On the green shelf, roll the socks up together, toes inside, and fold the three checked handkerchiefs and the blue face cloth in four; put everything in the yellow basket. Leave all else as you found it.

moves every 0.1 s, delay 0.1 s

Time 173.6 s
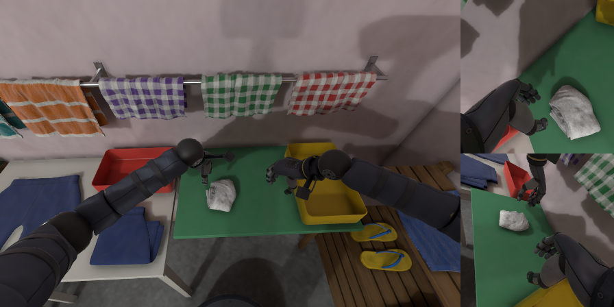C550 R543646340500600500424500565042t515518624i521576626m504575626r487576621l473579609e622587275 L483655354501598480499480402043t515482624i521425625m504424625r487424622l473422609e418608286 E500550

R515504492500490500500 L531508510495487500500e539498515
R512503493500492500500m500501499 L525506508496489501500e533498511
R508502496500494500500 L518505505498492501500e524498507
R504501498 L509502502499496500500
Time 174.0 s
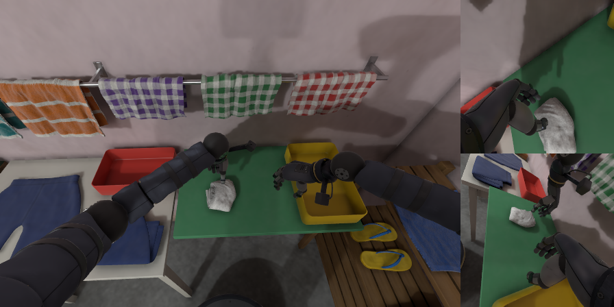C550 R549648336500600500416500554044t515518624i521576626m504576625r487577621l473579609e626583272 L495658358505596473517473405043t515482624i521425625m504424625r487424622l473422609e435608293 E500550

R501500499500499500500
L499500500
hold
hold
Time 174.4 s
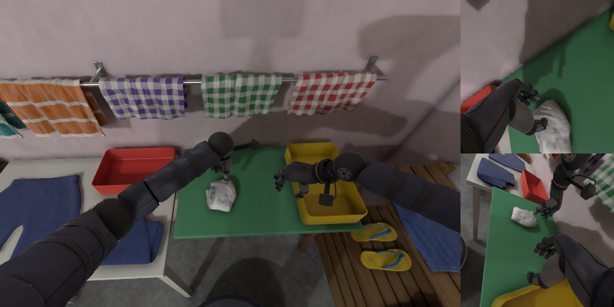C550 R550648336500600500415500552044t515518624i521576626m504577625r487577621l473579609e627583271 L497658358506596473519472406043t515482624i521425625m504424625r487424622l473422609e438607294 E500550

L500502500
L500505500499500500500i500501500
L500508500498500500500
L500510500498500499500
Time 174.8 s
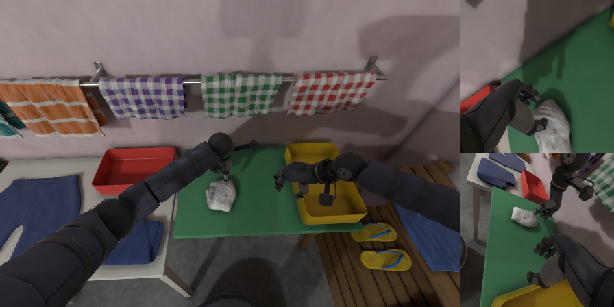C550 R550648336500600500415500553044t515518624i521576626m504577625r487577621l473579609e627583271 L497660358505596472519471406042t515482624i521425625m504424625r487424622l473422609e438608294 E500550

L500510499498500499500
L500510499498500500500r500501500l500501500
L500510500498500500500t500499500m500501500
L500510500498500499500
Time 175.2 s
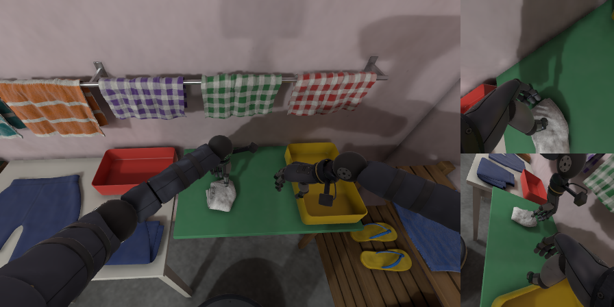C550 R550648336500600500415500553044t515518624i521576626m504577625r487577621l473579609e627583271 L497665358506595469519468407042t515482624i521425625m504424625r487424622l473422609e440608293 E500550

L500511500498500499500
L500510500i500501500l500501500
L500508500499500500500
L500506500499500500500
